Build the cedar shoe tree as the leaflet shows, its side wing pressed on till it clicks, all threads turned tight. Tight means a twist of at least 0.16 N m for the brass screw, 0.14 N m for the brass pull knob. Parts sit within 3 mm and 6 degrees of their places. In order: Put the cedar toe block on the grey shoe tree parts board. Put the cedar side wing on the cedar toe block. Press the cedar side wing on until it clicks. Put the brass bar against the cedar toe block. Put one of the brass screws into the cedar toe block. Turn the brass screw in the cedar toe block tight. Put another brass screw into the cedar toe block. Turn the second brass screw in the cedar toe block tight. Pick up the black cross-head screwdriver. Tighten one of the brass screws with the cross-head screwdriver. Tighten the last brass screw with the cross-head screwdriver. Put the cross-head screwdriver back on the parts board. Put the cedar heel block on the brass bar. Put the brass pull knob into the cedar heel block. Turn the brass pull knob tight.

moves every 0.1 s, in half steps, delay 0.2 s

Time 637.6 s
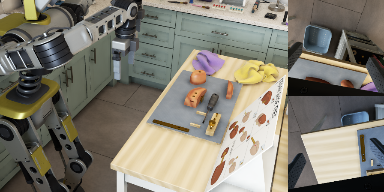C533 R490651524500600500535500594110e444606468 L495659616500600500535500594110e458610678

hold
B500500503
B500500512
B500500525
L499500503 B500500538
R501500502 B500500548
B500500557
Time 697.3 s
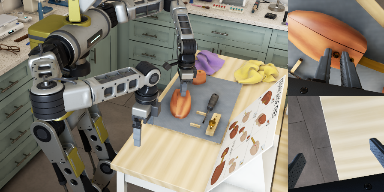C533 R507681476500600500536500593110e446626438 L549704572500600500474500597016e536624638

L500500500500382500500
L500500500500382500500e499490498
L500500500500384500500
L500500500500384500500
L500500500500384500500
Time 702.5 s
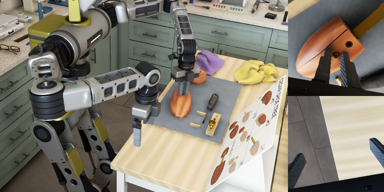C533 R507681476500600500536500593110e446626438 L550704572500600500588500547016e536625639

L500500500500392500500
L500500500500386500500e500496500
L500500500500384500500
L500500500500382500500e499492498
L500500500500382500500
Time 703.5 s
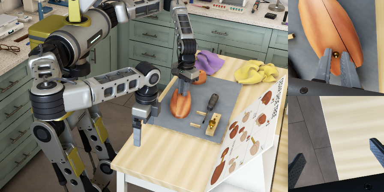C533 R507681476500600500536500593110e446626438 L550704572500600500420500560016e536623638

L500500500500384500500
L500500500500382500500
L500500500500382500500e500492496
L500500500500384500500
L500500500500384500500
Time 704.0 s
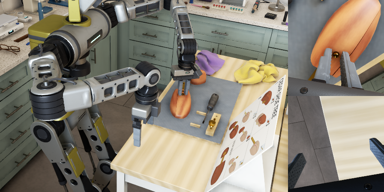C533 R507681476500600500536500593110e446626438 L550704572500600500406500466016e535622638

L500500500500384500500e500492496
L500500500500384500500
L500500500500384500500
L500500500500386500500e500492496
L500500500500404500500
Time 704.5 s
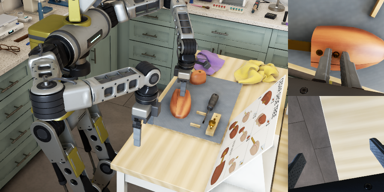C533 R507681476500600500536500593110e446626438 L549704572500600500498500400016e535620637

L500500500501428502500
L500500500501454502500
L500500500500474500491
hold
L500500500500498500500
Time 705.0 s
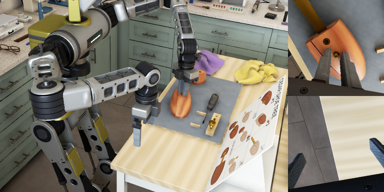C533 R507681476500600500536500593110e446626438 L550704572499600500561500421016e535619637

hold
hold
hold
L500500500500530500500
L500500500500562500500
L500502500500588500500e500502500
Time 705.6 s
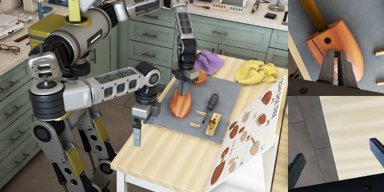C533 R507681476500600500536500593110e446626438 L550704572500600500563500422008e535619637

L500502500500606500500
L500502500500616500500
L500502500500616500500e501506502
L500502500499616498500
L500502500497618499500
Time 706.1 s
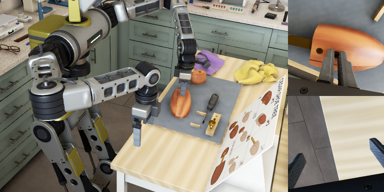C533 R507681476500600500536500593110e446626438 L549704572500600500465500406008e536621637

L500502500498618501500e500504500
L500502500500616500500
L500502500500616500500
L500502500500616500500
L500502500500616500500
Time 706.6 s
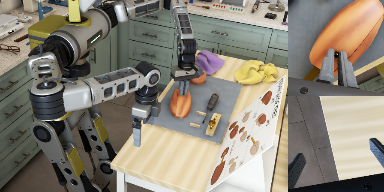C533 R507681476500600500536500593110e446626438 L550704572500600500401500488008e535622638

L500502500500618500500e500500500
L500502500500618500500
L500502500500616500500
L500502500500616500500
L500502500500616500500e500502500
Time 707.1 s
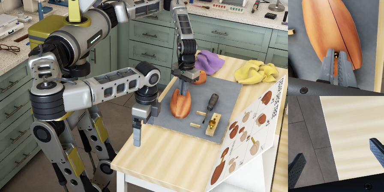C533 R507681476500600500536500593110e446626438 L550704572500600500436500577008e536623638

Re501492502 L500502500500616500500
L500502500500618500500
L500500500500618500500
L500500500500614500500
L500500500500594500500e500500500
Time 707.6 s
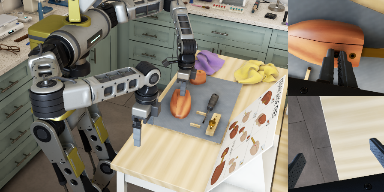C533 R507681476500600500536500593110e446625438 L550704572500600500549500587008e536625639

L500500500500572500500
L500500500500546500500
L500500500500526500508
hold
hold
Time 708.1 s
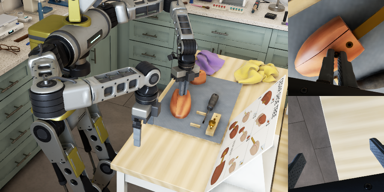C533 R507681476500600500536500593110e446625438 L550704572500600500590500544016e536625639

L500500500500500500500
L500500500500496500500
L500500500500470500500
L500500500500440500500
L500498500500414500500e500496500
L500498500500394500500
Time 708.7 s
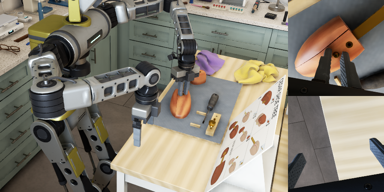C533 R507681476500600500536500593110e446625438 L550704572500600500582500557016e536626639

L500500500500386500500e500492496
L500502500500384500500
L500498500500382500500
L500498500500382500500e500496500
L500500500500384500500
